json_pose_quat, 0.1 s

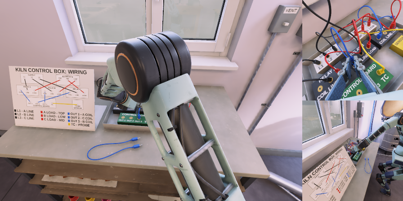R 597 249 65, 59 -32 -74, -48 -88 1, 11. Base. Camera 5 142 588, 77 6 -63, 8 -100 0
{"arm": {"position": [0.597, 0.249, 0.065], "rotation": [0.090, 0.905, -0.229, 0.346], "gripper": 0.011}, "base": [0.000, 0.000, 0.000]}

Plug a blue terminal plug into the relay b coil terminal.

{"arm": {"gripper": 0.026}}
